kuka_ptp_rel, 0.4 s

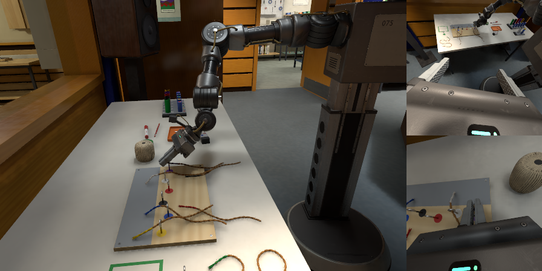R joints 61 89 -108 89 -22 -46 -28, 335 -818 44, 25 -72 -64, -95 -33 0, 5. L joints 102 32 -74 85 -62 46 -120, 540 60 457, -21 -82 -53, -96 28 -7, 110. Torso joints 775. Camera 1092 -618 492, -91 -7 -42, -6 100 -2

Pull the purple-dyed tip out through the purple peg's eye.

R: PTP_REL {A1 -0.34, A2 0.04, A3 0.26, A4 -4.57, A5 2.82, A6 5.39, A7 -4.03}
R: GRIP(0.2)
